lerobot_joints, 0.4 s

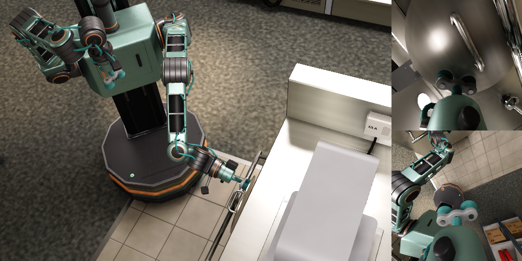R joints 158 0 31 64 -60 -101 -126, 457 -37 1194, 1 5 -100, 57 -82 -4, 40. L joints 112 -13 13 70 63 18 84, 762 261 844, 73 65 -22, -58 42 -69, 0. Torso joints 484. Camera 1449 25 2141, -60 9 -80, 31 94 -13
{"right_j1.pos": 157.8, "right_j2.pos": -0.1, "right_j3.pos": 31.4, "right_j4.pos": 63.5, "right_j5.pos": -60.1, "right_j6.pos": -100.6, "right_j7.pos": -126.2, "right_grip.pos": 100, "left_j1.pos": 112.4, "left_j2.pos": -12.9, "left_j3.pos": 13.0, "left_j4.pos": 70.0, "left_j5.pos": 63.4, "left_j6.pos": 17.6, "left_j7.pos": 83.7, "left_grip.pos": 0, "t1.pos": 484.1}

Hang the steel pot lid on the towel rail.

{"right_j1.pos": 157.8, "right_j2.pos": -0.2, "right_j3.pos": 31.5, "right_j4.pos": 63.5, "right_j5.pos": -60.0, "right_j6.pos": -100.6, "right_j7.pos": -126.2, "right_grip.pos": 100, "left_j1.pos": 111.9, "left_j2.pos": -12.7, "left_j3.pos": 13.1, "left_j4.pos": 70.1, "left_j5.pos": 63.2, "left_j6.pos": 17.8, "left_j7.pos": 84.1, "left_grip.pos": 0, "t1.pos": 484.1}
